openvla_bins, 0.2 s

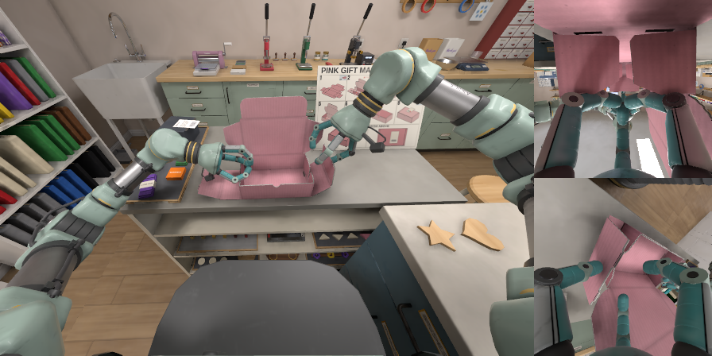R 154 -63 509, -45 63 63, -89 -31 -33, 62, tips 0 -40 141, 34 20 141, -33 20 141. L -45 -36 531, 95 20 25, -18 -30 94, 6, tips 0 11 132, 10 -5 133, -9 -6 133. Base. Head 0 45. Camera 1293, 0 -71 -71

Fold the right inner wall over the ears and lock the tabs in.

98 126 125 126 108 148 110 128 128 128 128 128 128 128 128 128 128 128 128 128 128 128 22 128 128 128 128 128 128 128 128 128 128 128 128 128 128
